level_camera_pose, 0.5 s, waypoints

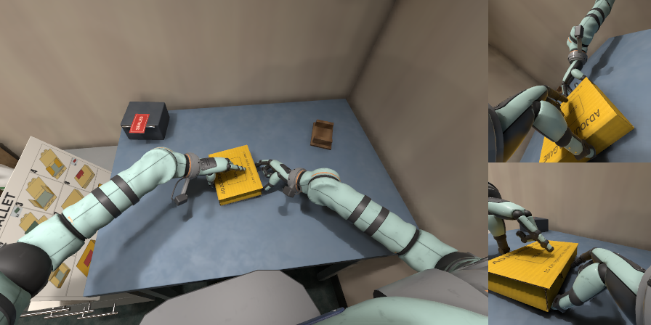R 58 592 351, -67 74 -4, -21 -14 97, 44, tips 12 3 105, 10 81 104, 5 37 56. L -30 565 339, 34 93 14, -86 37 -35, 60, tips 13 10 102, 13 -89 104, 5 -37 62. Base. Head -17 50. Camera 1390, 2 82 57, 100 -3 0
R514648338433574496479486597044t500500500i500500500m500500500 L492641335534593514414537465060t500500500i500500500m500500500 B500500500 E500500

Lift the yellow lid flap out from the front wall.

R517648338436575483476502597039t500502500i502491501m500500501 L493641335535593514414537465055t501496501i500501500 E501500
